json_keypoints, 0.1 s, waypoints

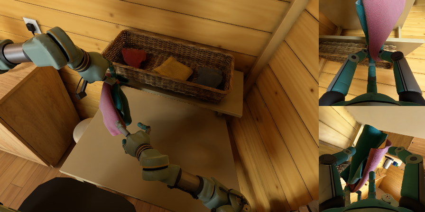R 452 7 235, 61 64 -47, -72 69 0, 83, tips 0 -50 147, 43 25 147, -43 25 146. L 539 93 408, 55 -20 -81, -29 86 -41, 1, tips 0 13 146, 4 -1 146, -8 -4 150. Base. Camera 118 -174 874, 60 13 -79, 29 -95 7
{"right": {"points": [379.2, -69.9, 291.5, 489.7, -29.0, 235.0, 415.0, 42.4, 235.2], "thumb": [0.0, -50.0, 146.8], "index": [43.1, 24.8, 146.6], "middle": [-42.6, 24.9, 146.3]}, "left": {"points": [472.5, 117.2, 505.1, 535.7, 102.3, 403.6, 541.9, 83.9, 412.5], "thumb": [0.0, 12.8, 146.1], "index": [3.6, -1.4, 146.0], "middle": [-8.2, -4.4, 149.8]}, "base": [0.0, 0.0, 0.000]}

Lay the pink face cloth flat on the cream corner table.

{"right": {"points": [379.0, -70.8, 291.8, 489.5, -29.9, 235.4, 414.8, 41.5, 235.5], "thumb": [0.0, -50.4, 146.7], "index": [43.4, 24.9, 146.7], "middle": [-42.8, 24.9, 146.3]}, "left": {"points": [473.5, 116.6, 505.2, 529.7, 124.2, 393.4, 550.1, 61.7, 422.6], "thumb": [0.0, -20.0, 122.3], "index": [-34.9, 20.5, 101.6], "middle": [36.0, 21.2, 100.7]}, "base": [0.2, 0.0, 0.000]}
